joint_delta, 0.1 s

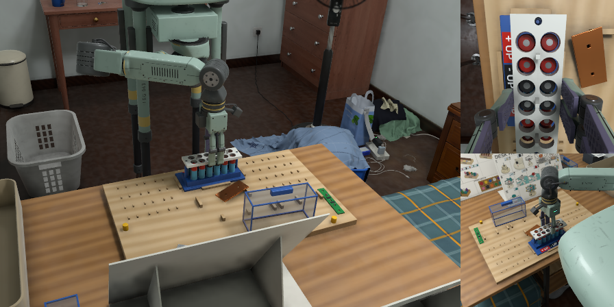R joints 72 106 -77 128 -69 90 -35, 584 -30 110, 0 0 -100, 100 6 0, 51. Torso joints 595. Base. Camera 1686 -408 833, -79 31 -53, 34 94 4

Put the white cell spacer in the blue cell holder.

R500496493504493496501492 B500500500
